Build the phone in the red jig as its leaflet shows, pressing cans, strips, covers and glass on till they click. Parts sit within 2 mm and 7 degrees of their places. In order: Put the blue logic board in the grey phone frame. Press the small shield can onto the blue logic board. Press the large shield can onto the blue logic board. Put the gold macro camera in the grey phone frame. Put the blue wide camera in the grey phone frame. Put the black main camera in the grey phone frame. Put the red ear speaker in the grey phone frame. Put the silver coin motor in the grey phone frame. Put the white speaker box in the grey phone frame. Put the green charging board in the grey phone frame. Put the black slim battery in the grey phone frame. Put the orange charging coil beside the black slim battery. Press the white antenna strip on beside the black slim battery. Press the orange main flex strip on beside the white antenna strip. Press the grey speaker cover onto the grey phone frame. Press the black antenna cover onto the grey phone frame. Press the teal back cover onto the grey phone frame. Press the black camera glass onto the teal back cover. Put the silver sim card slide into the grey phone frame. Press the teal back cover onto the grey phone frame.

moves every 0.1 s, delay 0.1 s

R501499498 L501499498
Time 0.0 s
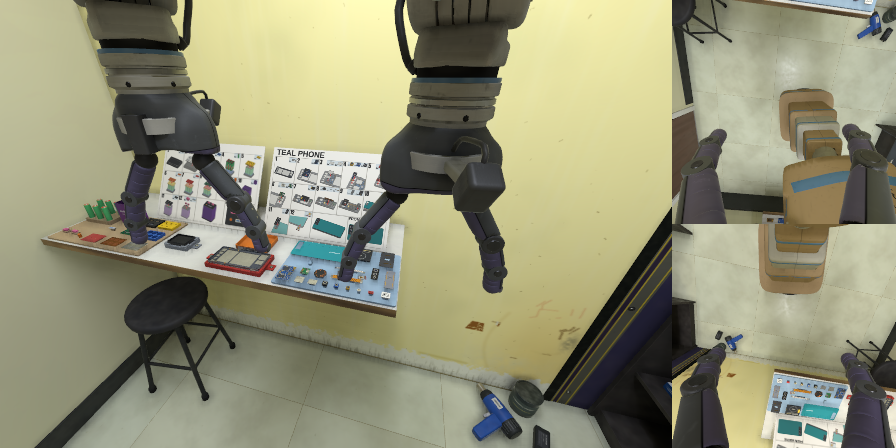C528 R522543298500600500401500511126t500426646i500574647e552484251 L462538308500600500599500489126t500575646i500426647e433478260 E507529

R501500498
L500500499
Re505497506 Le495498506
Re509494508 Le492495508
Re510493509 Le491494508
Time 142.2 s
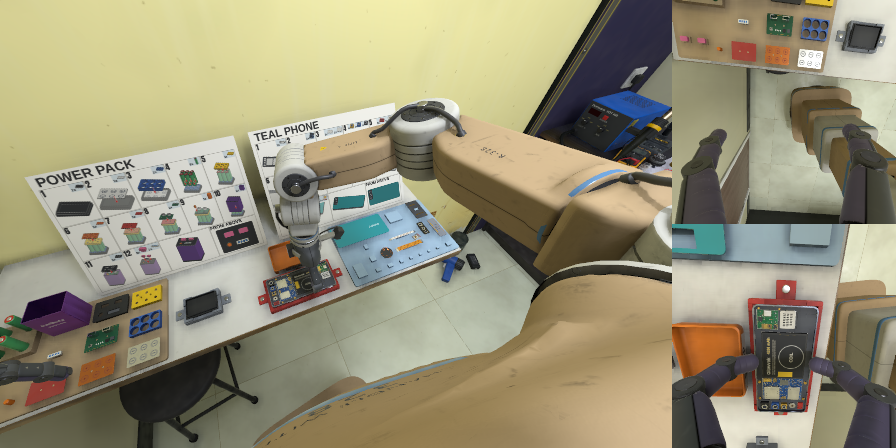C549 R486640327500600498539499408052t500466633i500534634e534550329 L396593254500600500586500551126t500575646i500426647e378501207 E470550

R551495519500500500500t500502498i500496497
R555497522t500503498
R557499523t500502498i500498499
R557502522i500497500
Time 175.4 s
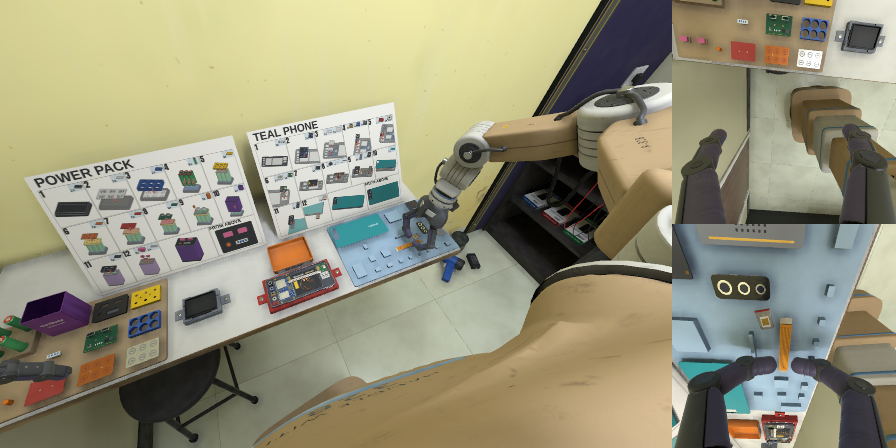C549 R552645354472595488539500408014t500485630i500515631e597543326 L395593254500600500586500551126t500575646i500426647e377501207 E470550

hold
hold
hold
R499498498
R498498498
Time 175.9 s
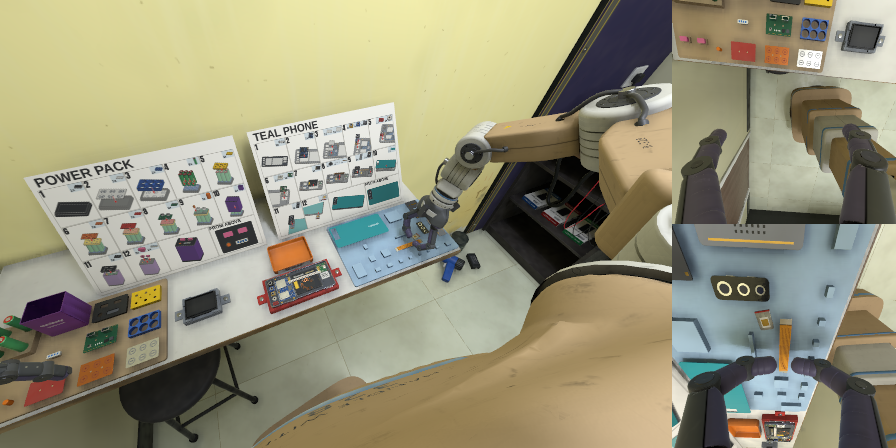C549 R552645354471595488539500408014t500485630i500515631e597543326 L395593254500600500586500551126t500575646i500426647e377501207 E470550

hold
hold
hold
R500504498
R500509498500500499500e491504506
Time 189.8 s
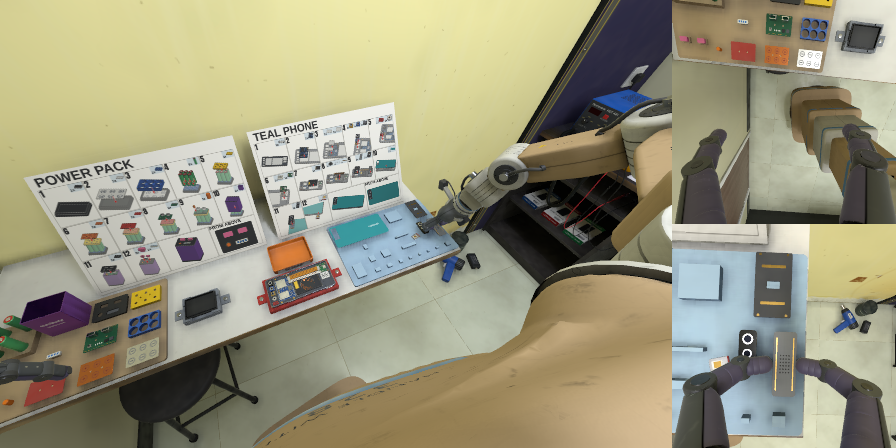C549 R574648372487594532592500538020t500482630i500518631e608542319 L395593254500600500586500551126t500575646i500426647e377501207 E470550

Rt500499499i500498499
Rt500500498i500495497
Ri500496497
Rt500502499i500496498
R500498498t500503499i500497499
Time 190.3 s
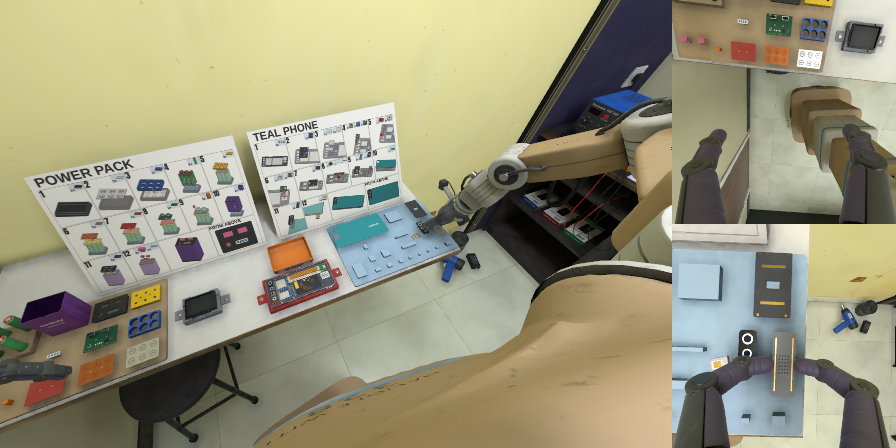C549 R574648372487594532592500538019t500482630i500517631e608542319 L395593254500600500586500551126t500575646i500426647e377501207 E470550

hold
hold
R500494499
R498489498
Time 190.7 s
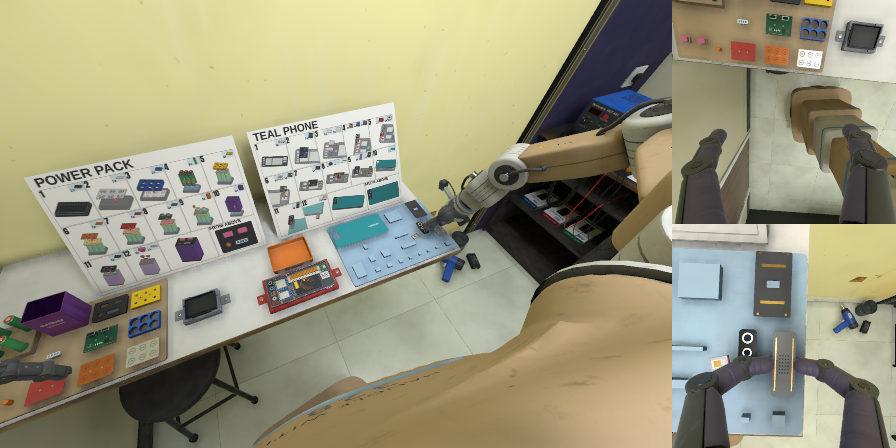C549 R575648372487594532592500538019t500482630i500517631e608542318 L395593254500600500586500551126t500575646i500426647e377501207 E470550

R492487495
R483487490
R466488483
R451490476
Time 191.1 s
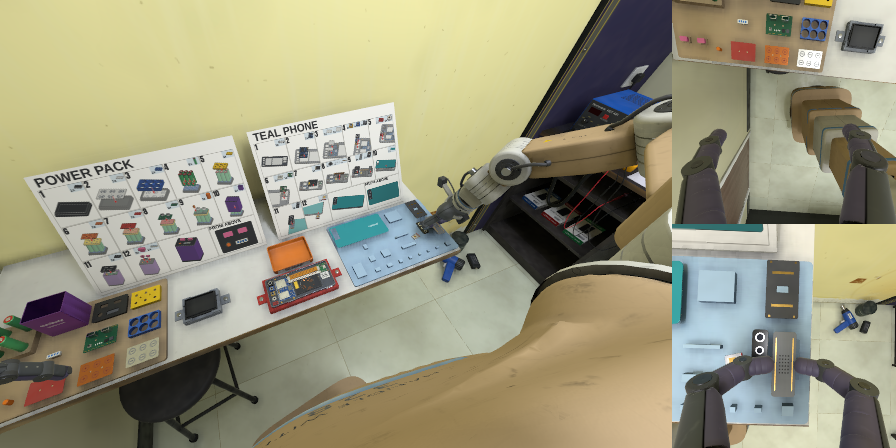C549 R571644370487594532592500538019t500482630i500517631e609540317 L395593254500600500586500551126t500575646i500426647e377501207 E470550

R444492472
R443494470
R443495470
R442496470
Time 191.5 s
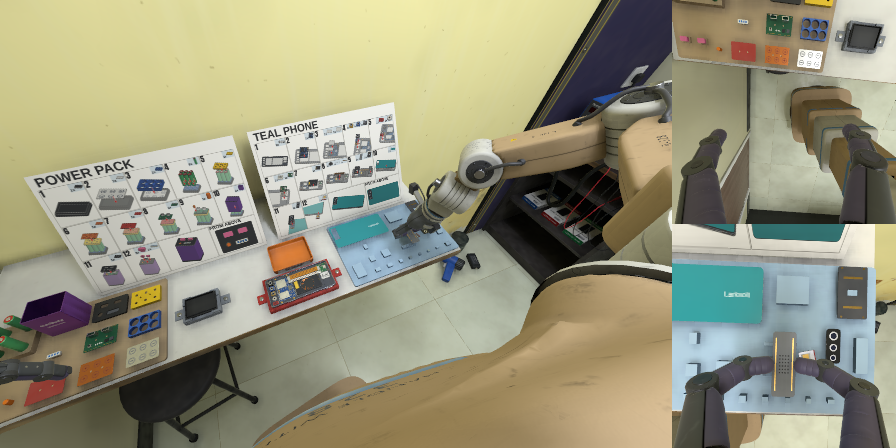C549 R548641358487594532592500538019t500482630i500517631e600541324 L395593254500600500586500551126t500575646i500426647e377501207 E470550

R441497470e441505524
R442499470e435505520
R442500470e432507514
R444501471e431508506
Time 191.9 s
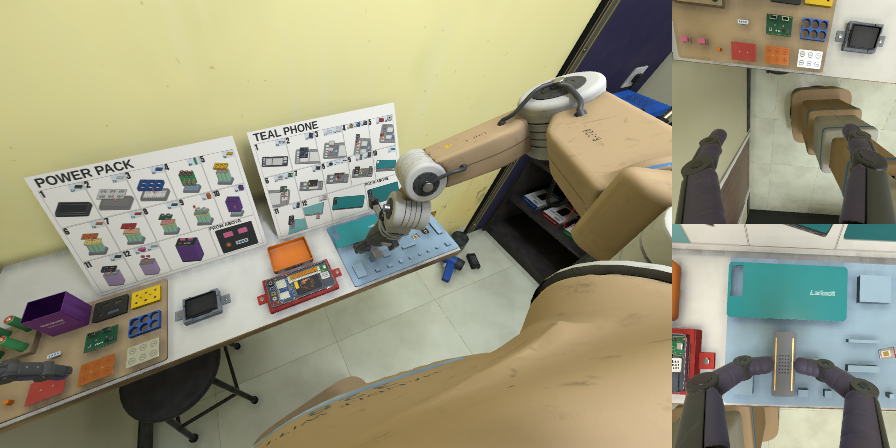C549 R522641345487594532592500539019t500482630i500517631e576544334 L395593254500600500586500551126t500575646i500426647e377501207 E470550

R447503473
R453504476
R467506482
R479507488
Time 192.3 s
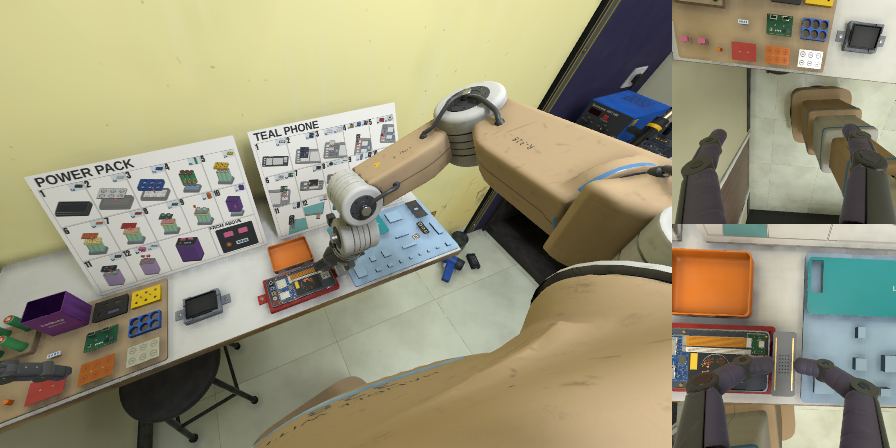C549 R499642334487594532592500538019t500482630i500517631e548548334 L395593254500600500586500551126t500575646i500426647e378501207 E470550

R492504494
R499501498
hold
hold
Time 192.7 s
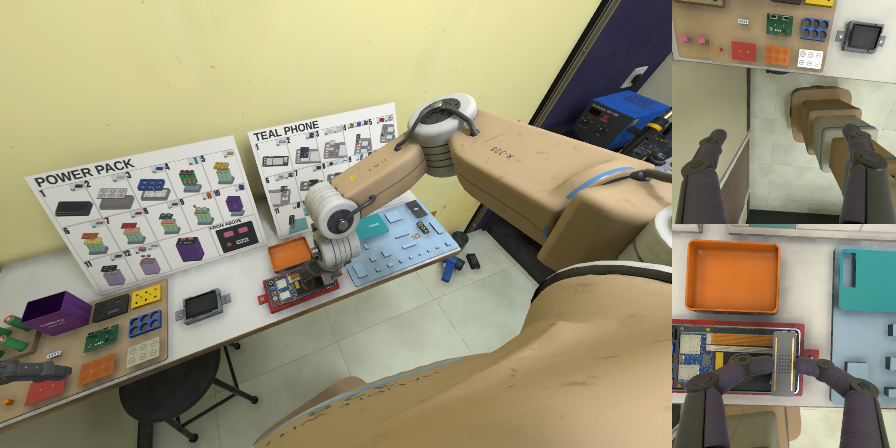C549 R493645331487594532592500538019t500482630i500517631e542550332 L395593254500600500586500551126t500575646i500426647e378501207 E470550

hold
hold
R502499500
R503499500
hold
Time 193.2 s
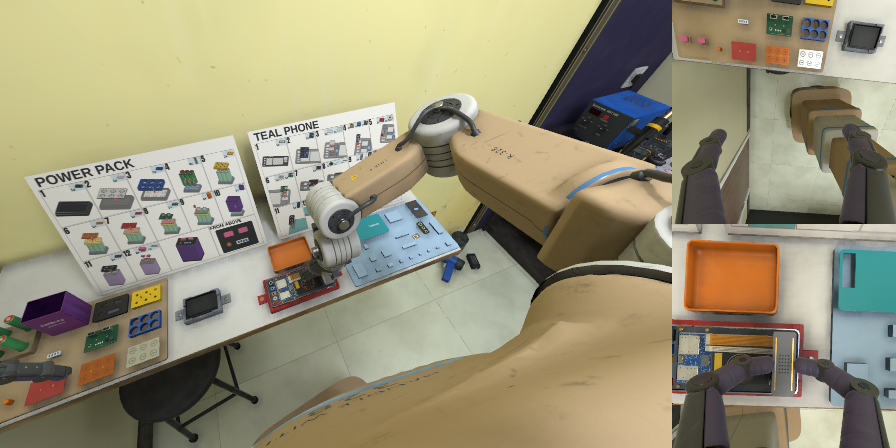C549 R494645331487594532592500538019t500482630i500517631e542550332 L395593254500600500586500551126t500575646i500426647e378501207 E470550

hold
hold
R500500500
R500502500499500500500
R500503500
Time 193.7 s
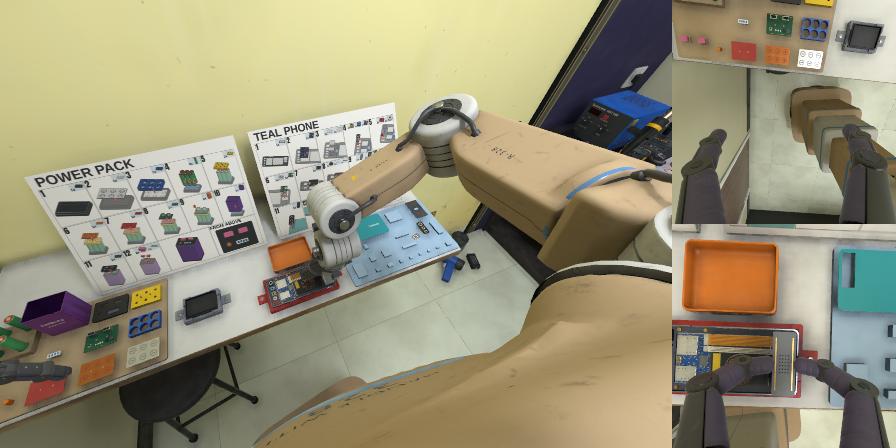C549 R494645331487594531592500538019t500482630i500517631e542550332 L395593254500600500586500551126t500575646i500426647e378501207 E470550

R500502500499500500500
R501501499
hold
hold
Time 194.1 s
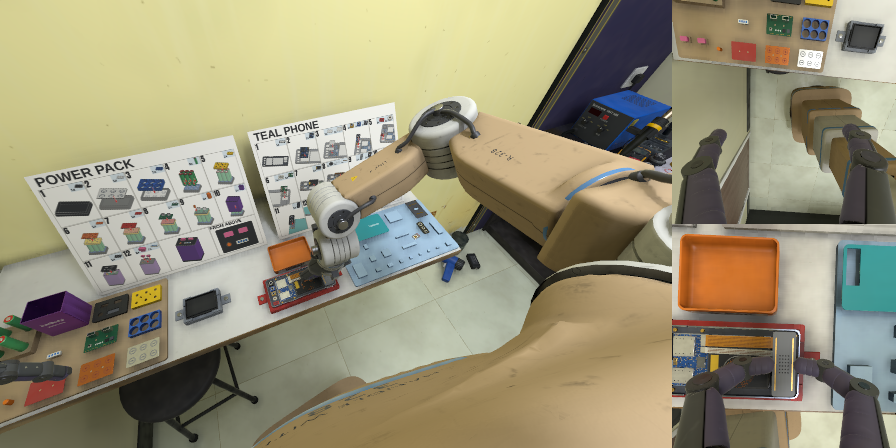C549 R494646331487595530592500538019t500482630i500518631e542551332 L395593254500600500586500551126t500575646i500426647e378501207 E470550

hold
Rt500501500i500498499
Rt500499500i500499500
Rt500498500i500502500
Rt500496500i500504500
Rt500497500
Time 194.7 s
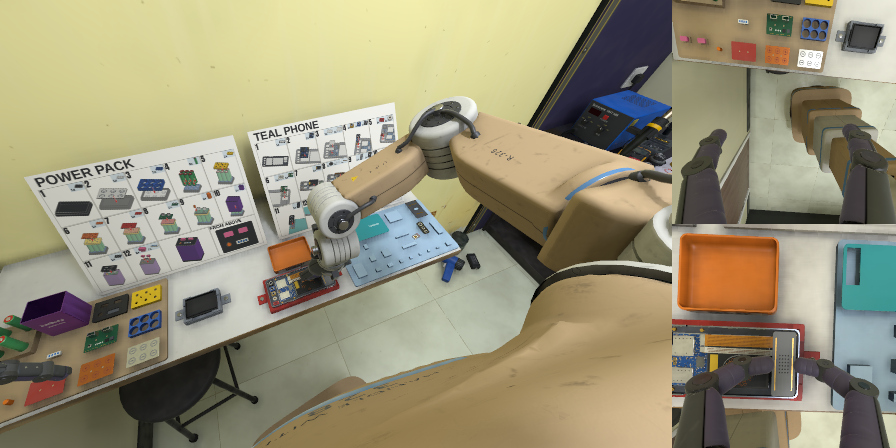C549 R494646331487595530592500538020t500481630i500518631e542551332 L395593254500600500586500551126t500575646i500426647e378501207 E470550

hold
hold
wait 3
R501496499t500501500i500499500
R501494500t500507500i500494500
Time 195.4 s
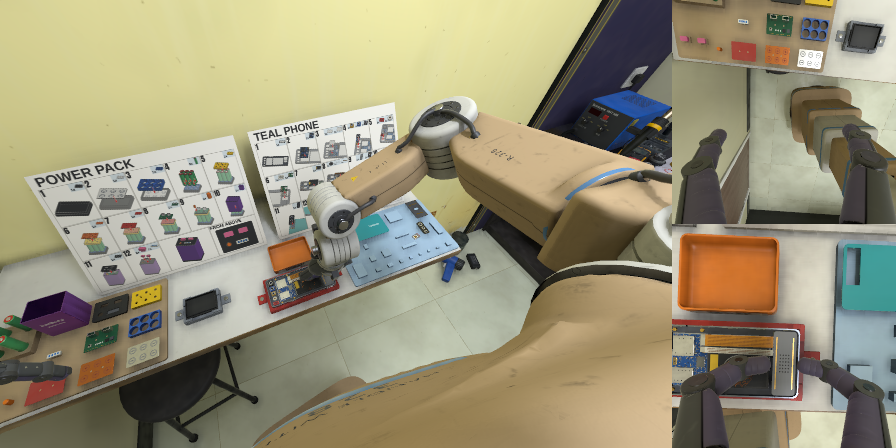C549 R494646331487595530592500538026t500478630i500521631e542551332 L395593254500600500586500551126t500575646i500426647e378501207 E470550

R501495501
R501498501t500504500i500494500
R501500501t500502500i500494500
R501502500t500502500i500494500
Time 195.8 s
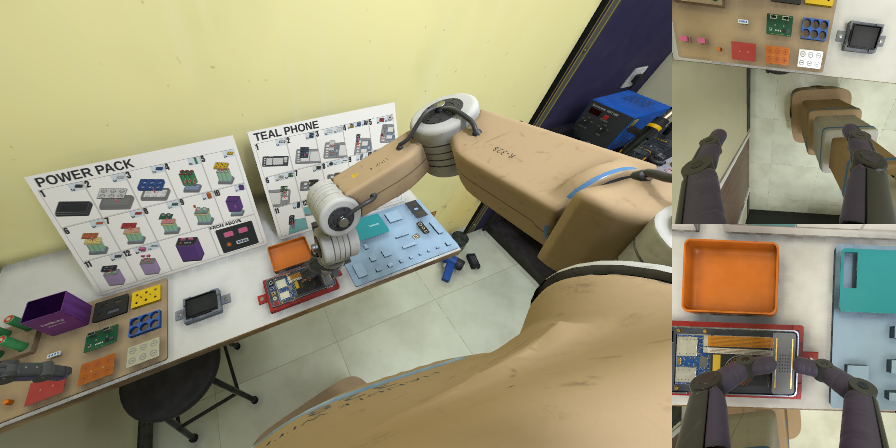C549 R493645331487595530592500538015t500485630i500516631e543550332 L395593254500600500586500551126t500575646i500426647e378501207 E470550

R501504500t500503500
R501505499t500504499
R501503499t500502498i500495497
R501501499t500503498i500492496
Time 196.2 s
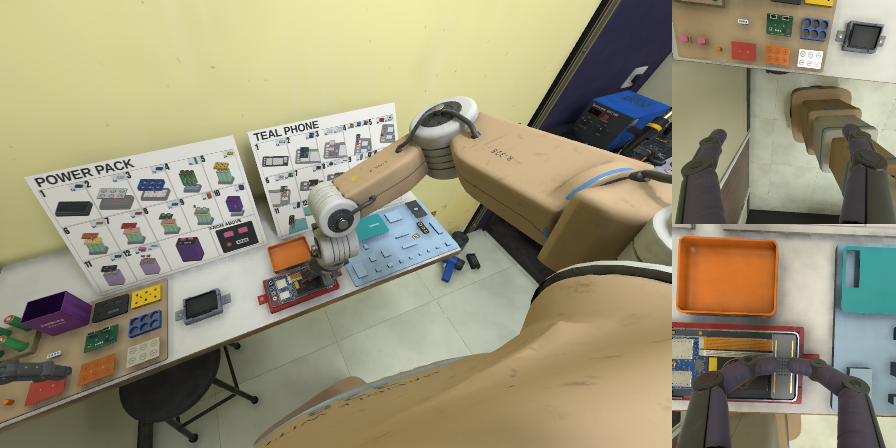C549 R493647332487594530592500538006t500488630i500510631e543551332 L395593254500600500586500551126t500575646i500426647e378501207 E470550

R501494499t500501499i500496498
R501486499t500499501i500503501
R501488499t500497502i500508503
hold
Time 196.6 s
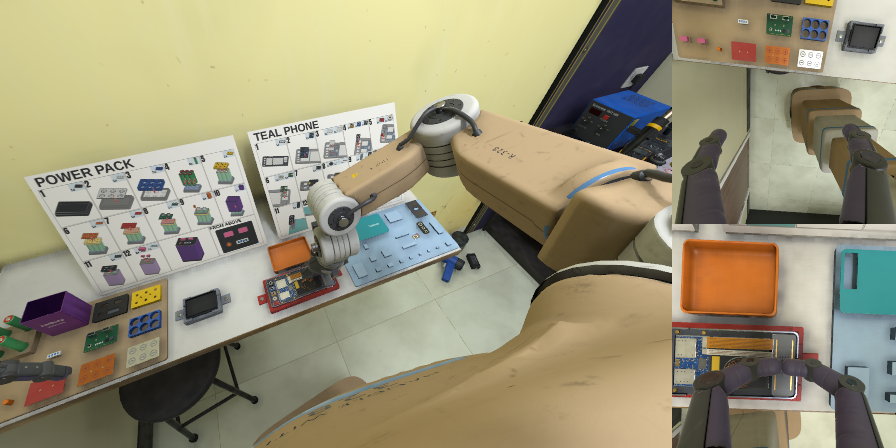C549 R493644332487595530592500538000t500489628i500506628e543550332 L395593254500600500586500551126t500575646i500426647e378501207 E470550

Rt500498501
hold
R502498500t500501500i500499500
R508494504t500501500i500499500
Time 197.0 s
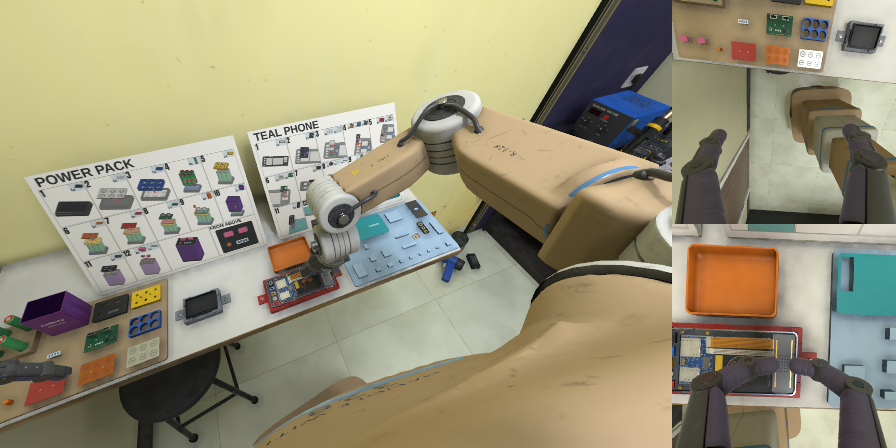C549 R493644332487595530592500538009t500487630i500513631e543549332 L395593254500600500586500551126t500575646i500426647e378501207 E470550

R516490511
R530490523
R542492534t500496500i500504500
R549494538500500500500
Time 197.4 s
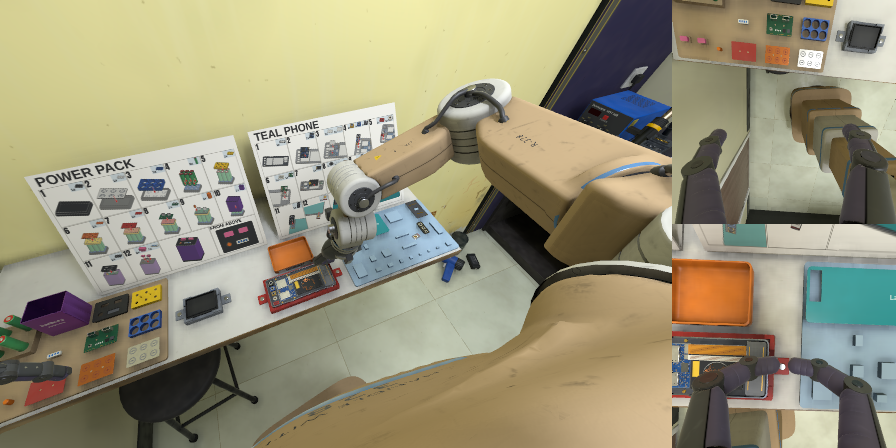C549 R503640339487594530592500538008t500488630i500512631e552546335 L396593254500600500586500551126t500575646i500426647e378501207 E470550

R551494540t500495500i500506500
R551496540501500500500t500495500i500506500
R551497541t500496500e545491491
R550498541t500493500i500507500
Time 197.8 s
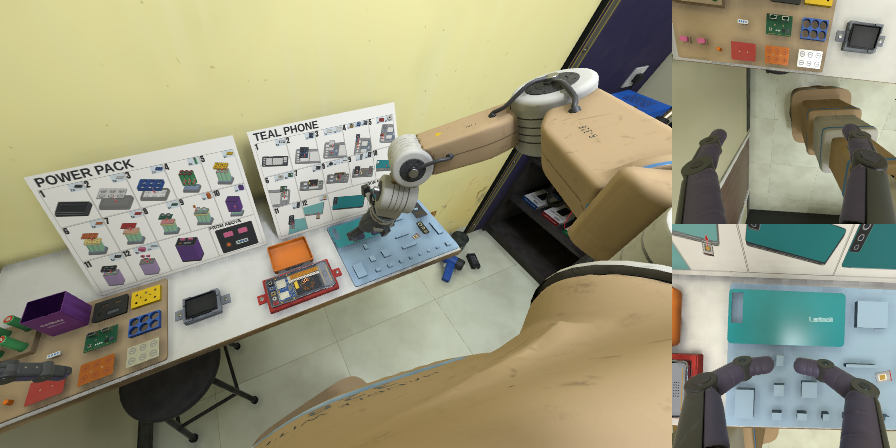C549 R525639357488594531592500538021t500481630i500518631e576542334 L395593254500600500586500551126t500575646i500426647e377501207 E470550

R551499540t500496500i500504500
R550501539t500492501i500508500
R550503540
R547504537501500500500t500496500
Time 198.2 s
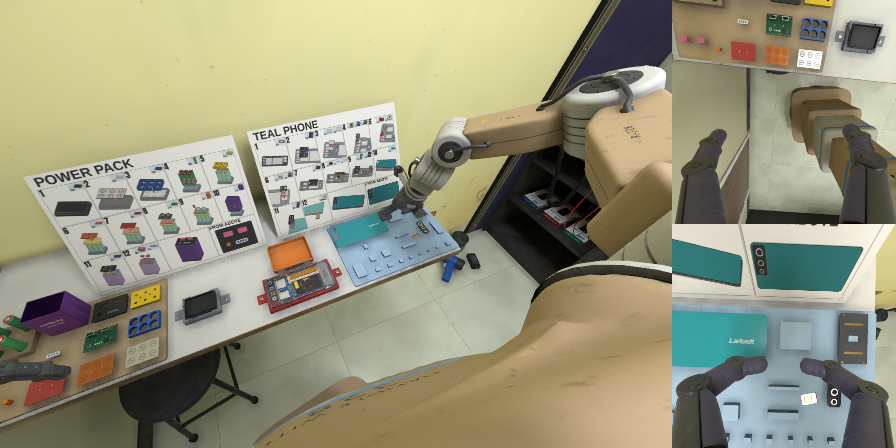C549 R546639376487594531592500538035t500474631i500525631e591540329 L395592254500600500586500551126t500575646i500426647e377501207 E470550

R542504532
R530506522
R517507513
R507504506
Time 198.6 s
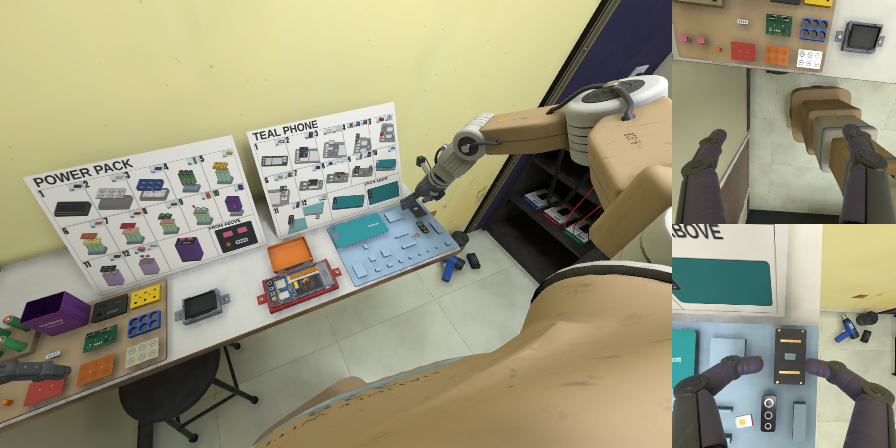C549 R562643389487594531592500538041t500471630i500528631e593542328 L395592254500600500586500551126t500575646i500426647e377501207 E470550

hold
hold
hold
hold
hold
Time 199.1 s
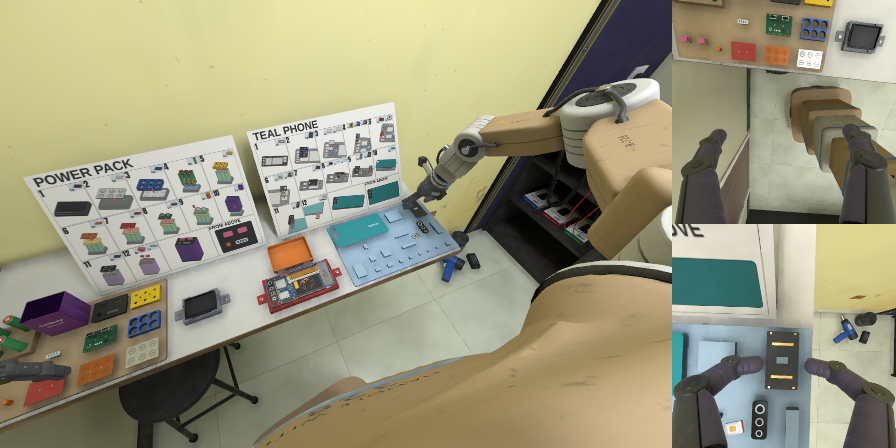C549 R563644390487594531592500538041t500471630i500528631e593543328 L395592254500600500586500551126t500575646i500426647e377501207 E470550

R499498498
R498498497
hold
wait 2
R500504499
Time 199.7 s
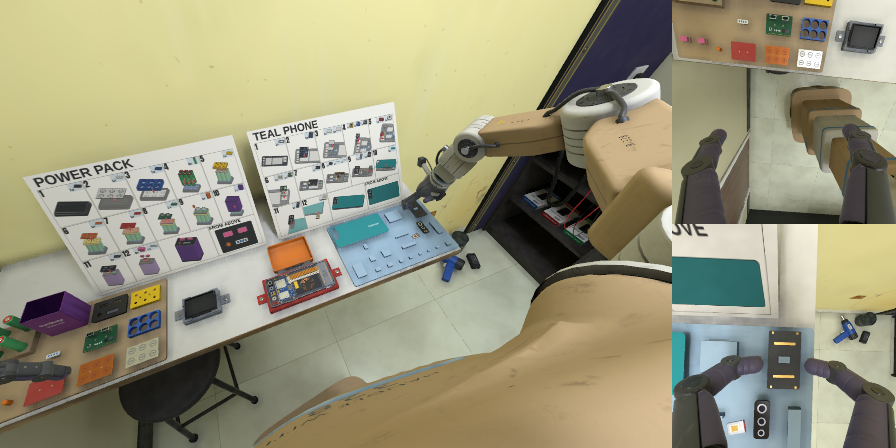C549 R563644389487594531592500538041t500471630i500528631e593543328 L395592254500600500586500551126t500575646i500426647e377501207 E470550

R500509499501500501500
R500509499
R500505499
hold
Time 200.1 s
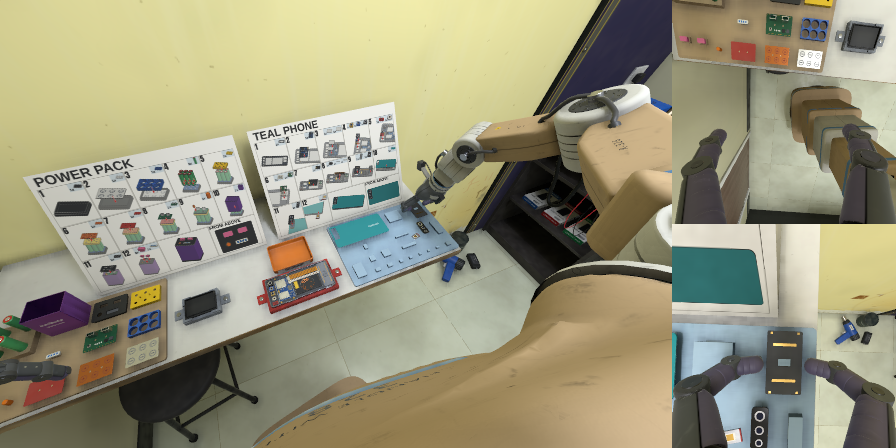C549 R563647390486594532592500538041t500471630i500528631e592545328 L395592254500600500586500551126t500575646i500426647e377501207 E470550

R500499499
hold
Rt500506500i500495500
R500498498
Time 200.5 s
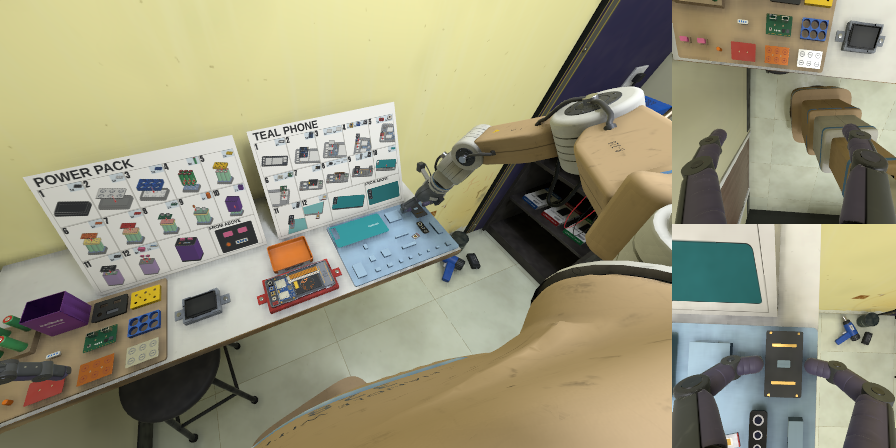C549 R563648390486594532592500538041t500471630i500528631e592546328 L395592254500600500586500551126t500575646i500426647e377501207 E470550

Rt500505500i500495500
Rt500498500i500499500
Rt500500498i500496498
hold
Rt500502499i500496499
Ri500497499
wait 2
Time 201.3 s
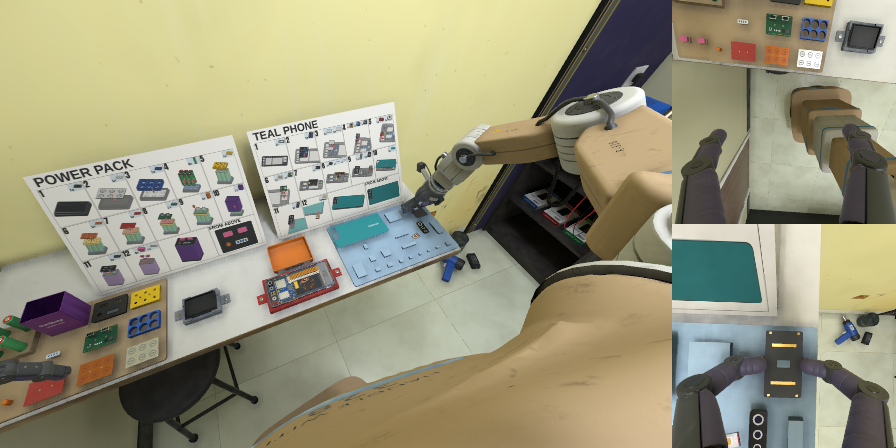C549 R563648390486594532592500538034t500474630i500524631e592546328 L395592254500600500586500551126t500575646i500426647e377501207 E470550

R500493499
R499488498
R493487494
R484489487
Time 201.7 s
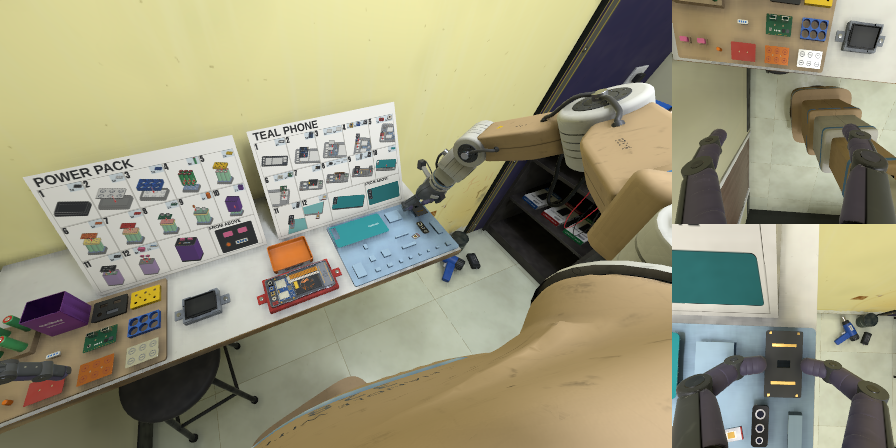C549 R563645389487594532592500538034t500474630i500524631e593545328 L395592254500600500586500551126t500575646i500426647e377501207 E470550

R470490478
R458492468e490493506
R450493463e484495508
R448493462
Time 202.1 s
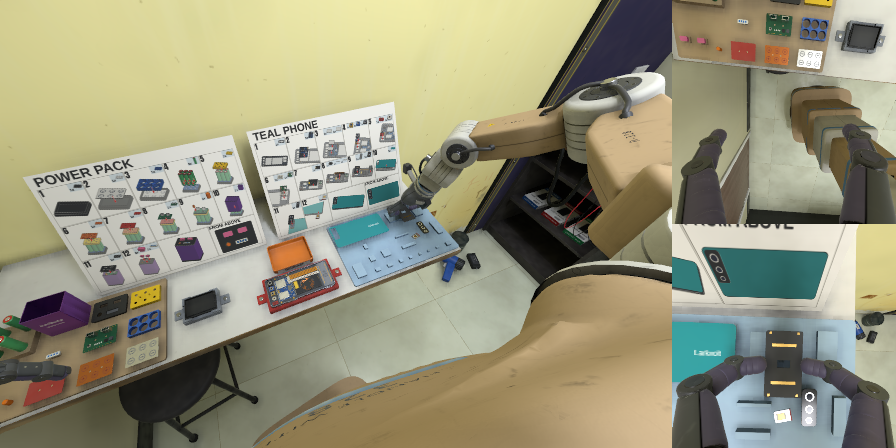C549 R548642379487594532592500538034t500474630i500524631e592542328 L395592254500600500586500551126t500575646i500426647e377501207 E470550

R450495462
R448495461
R449496462
R449497462
